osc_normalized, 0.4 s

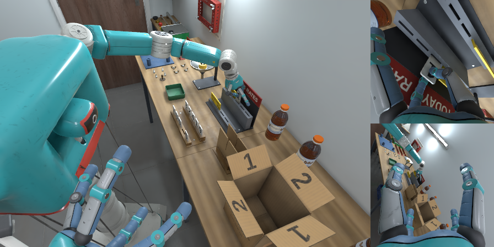R 349 -258 521, 37 93 -7, 93 -37 2, 126, tips 0 -73 123, 72 0 123, 0 72 123, -72 0 123. L 653 429 133, 37 8 -93, -85 -37 -37, 0, tips 0 1 121, 96 0 108, 0 -12 126, -96 0 108. Base. Camera 425 -379 779, -3 69 -73, 100 3 -1

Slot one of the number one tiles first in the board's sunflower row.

[0.000, 0.000, 0.000, 0.000, 0.000, 0.000, -1.00, 0.000, 0.000, 0.000, 0.000, 0.000, 0.000, 0.000, 0.000, 0.000, 0.000, 0.000, 0.000, -0.003, -0.004, -0.001, 0.000, 0.014, 0.000, 1.00, 0.000, 0.000, 0.000, 0.000, 0.000, 0.000, 0.000, 0.000, 0.000, 0.000, 0.000, 0.000, 0.000, 0.000, 0.000]
